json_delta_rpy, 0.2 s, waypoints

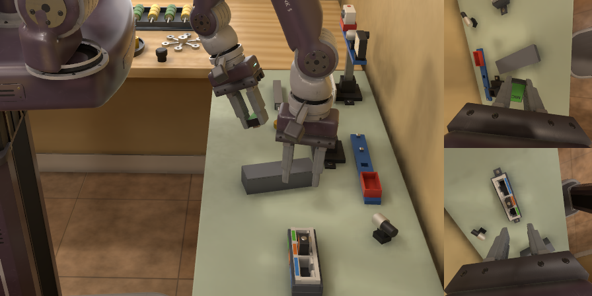R 437 -257 155, -4 0 -100, -97 25 4, 39. L 384 -13 128, 38 -22 -90, -82 37 -44, 27. Base. Camera 252 -1147 772, 5 85 -53, 100 -6 -1

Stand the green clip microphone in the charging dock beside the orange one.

{"right": {"position": {"x": -2.7, "y": 32.0, "z": 31.1}, "rotation": {"roll": -0.8, "pitch": 2.5, "yaw": -7.7}}, "left": {"position": {"x": 7.7, "y": -27.0, "z": 12.4}, "rotation": {"roll": 3.2, "pitch": -12.4, "yaw": -16.3}, "grip": 0.00}, "base": {"forward": 0.1, "left": 0.0, "turn_left": 0.0}}
